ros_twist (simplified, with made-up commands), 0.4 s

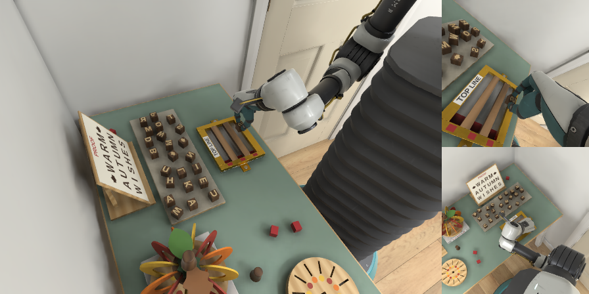R 253 -376 60, 0 0 -100, -34 -94 0, 7, tips 15 32 124, 15 61 126, 6 45 63, -10 42 56, -22 42 51. Base. Camera 707 -90 597, -50 -38 -78, -68 73 8

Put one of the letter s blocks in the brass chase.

twist: {linear: {x: -0.001, y: 0.005, z: -0.003}, angular: {x: -0.08, y: 0.00, z: 0.00}}
gripper: {position: 0.000}
thumb: {thumb_x: 0.000, thumb_y: 0.000, thumb_z: 0.000}
index: {index_x: 0.000, index_y: 0.000, index_z: 0.000}
middle: {middle_x: 0.000, middle_y: 0.000, middle_z: 0.000}
ring: {ring_x: 0.000, ring_y: 0.000, ring_z: 0.000}
little: {little_x: 0.000, little_y: 0.000, little_z: 0.000}
cmd_vel: {linear: {x: 0.000, y: 0.000}, angular: {z: 0.000}}
